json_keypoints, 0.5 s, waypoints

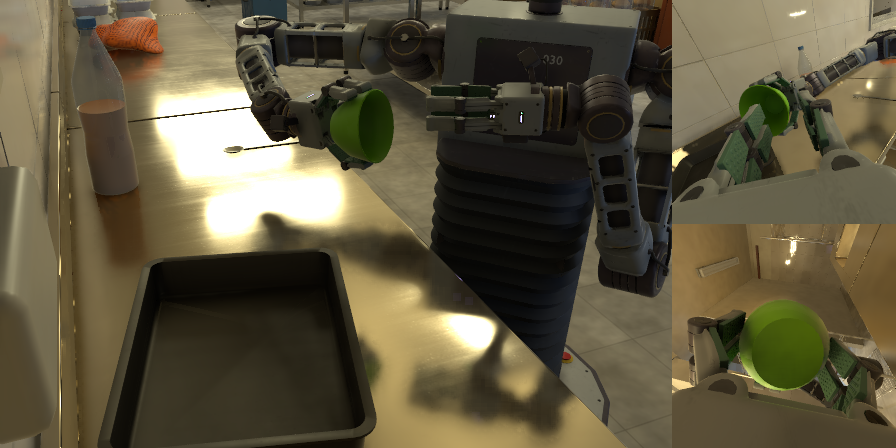R 505 -179 251, 42 89 17, -8 22 -97, 98. L 447 -79 276, 17 -98 -7, -99 -17 0, 46. Camera 1372 167 591, -80 -36 -48, -41 91 0
{"right": {"points": [455.2, -285.7, 230.2, 509.6, -191.7, 308.1, 500.5, -165.4, 193.8]}, "left": {"points": [426.0, 38.5, 284.2, 414.0, -85.1, 275.9, 479.2, -73.7, 275.8]}}

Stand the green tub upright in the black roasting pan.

{"right": {"points": [453.9, -275.9, 224.8, 510.0, -189.1, 306.3, 501.4, -154.9, 204.0]}, "left": {"points": [427.3, 31.9, 284.4, 414.5, -91.7, 276.8, 479.7, -80.7, 275.8]}}
